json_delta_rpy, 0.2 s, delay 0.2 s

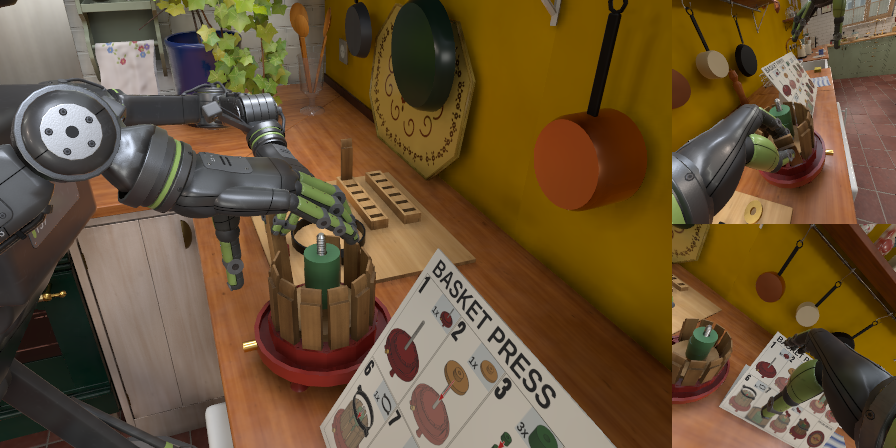R 478 -280 1223, 31 11 -94, 89 32 33, 96, tips 15 -12 123, 21 106 124, 4 106 125, -13 107 122, -28 104 102. L 441 -15 1094, -13 -54 -83, -70 64 -31, 7, tips 15 -35 124, 23 -57 126, 7 -57 125, -11 -43 56, -22 -42 51. Base. Camera 512 -701 1502, 3 86 -51, 100 -4 -1

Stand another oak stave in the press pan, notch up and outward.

{"left": {"position": {"x": 2.2, "y": -2.5, "z": -3.1}, "rotation": {"roll": -0.3, "pitch": -0.3, "yaw": 0.4}, "grip": 0.00}}
